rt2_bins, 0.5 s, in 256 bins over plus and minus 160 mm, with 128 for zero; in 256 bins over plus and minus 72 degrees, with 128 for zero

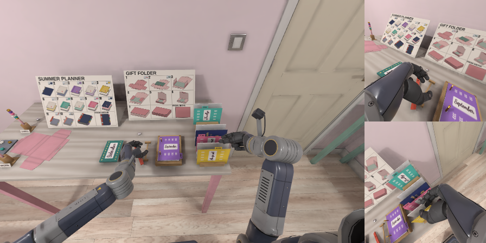R 475 -204 185, 39 72 -58, 62 -67 -41, 13, tips 15 33 124, 23 61 125, 6 61 125, -10 40 66, -21 39 60. L 533 147 83, 60 -48 -65, -70 -70 -13, 29, tips 15 -25 124, 24 -69 125, 6 -69 125, -10 -40 66, -21 -39 59. Base. Camera 114 -6 665, 71 -6 -70, -8 -100 0

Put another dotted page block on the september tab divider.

0 137 80 124 118 115 160 221 128 128 128 128 128 128 128 128 128 128 128 128 128 128 128 128 128 128 128 128 128 177 128 128 128 128 128 128 128 128 128 128 128 128 128 128 128 128 128 128
